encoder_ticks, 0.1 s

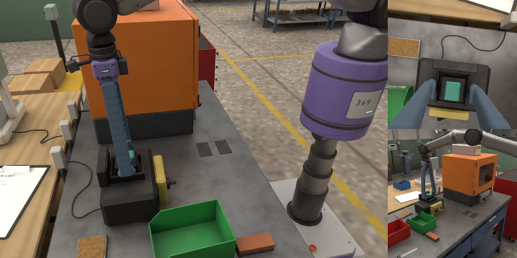R joints 75 69 40 0 73 15, 279 -919 166, 0 4 -100, -100 0 0, 92. Torso joints 350. Camera 975 -858 700, -82 17 -55, 20 98 0
2902,2835,2507,2053,2877,2217,92,350

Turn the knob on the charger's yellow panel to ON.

2902,2833,2506,2054,2879,2217,92,350
